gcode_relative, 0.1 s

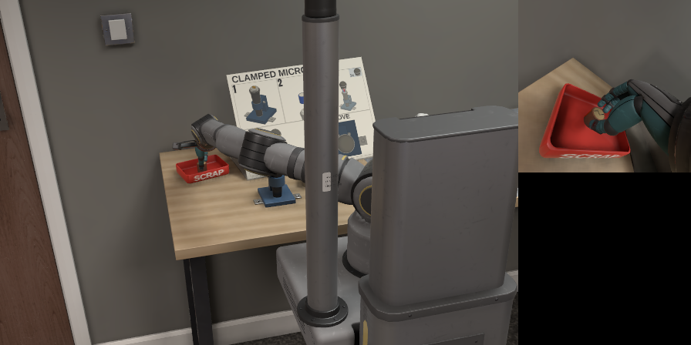R 688 281 35, 27 7 -96, 95 -18 25, 26, tips 13 17 105, 18 57 106, 4 55 105. Base. Camera -868 413 706, 89 -17 -42, -21 -98 -5

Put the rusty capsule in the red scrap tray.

G91 G1 X-4.7 Y-7.0 Z18.2 A1.0 B-0.4 C-1.0 S45.0
M100 (thumb) 0.0 -5.3 0.0
M100 (index) 0.0 5.8 0.0
M100 (middle) 0.0 7.0 0.0
